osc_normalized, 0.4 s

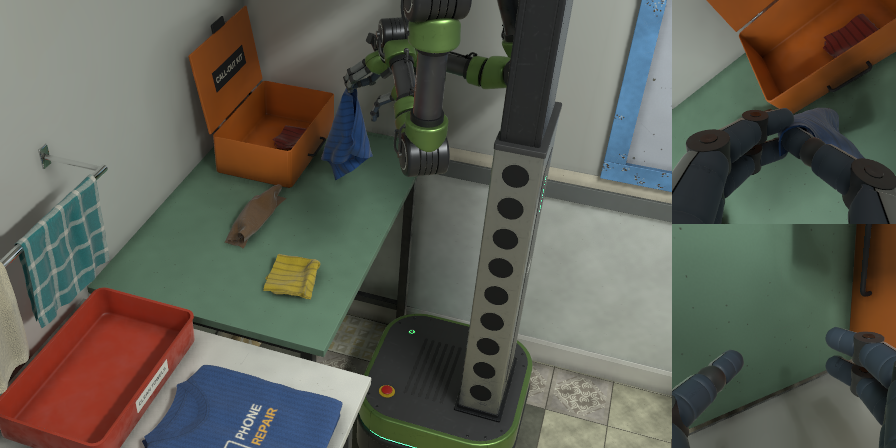R 302 -255 132, 47 0 -88, 88 0 47, 60, tips 0 -39 145, 12 38 147, -12 38 147. L 361 -93 321, 71 3 -71, -44 -77 -47, 0, tips 0 5 142, 12 -2 146, -12 -3 143. Base. Camera -290 1824 1401, 27 -75 -60, -94 -34 1

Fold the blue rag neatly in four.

[0.000, 0.000, 0.000, 0.000, 0.000, 0.000, 0.06, 0.000, 0.000, 0.000, 0.000, 0.000, 0.000, 0.000, 0.000, 0.000, -0.018, -0.026, 0.002, -0.343, 0.221, 0.072, 1.00, 0.000, 0.000, 0.000, 0.000, 0.000, 0.000, 0.000, 0.000, 0.000, 0.000, 0.000, 0.000]
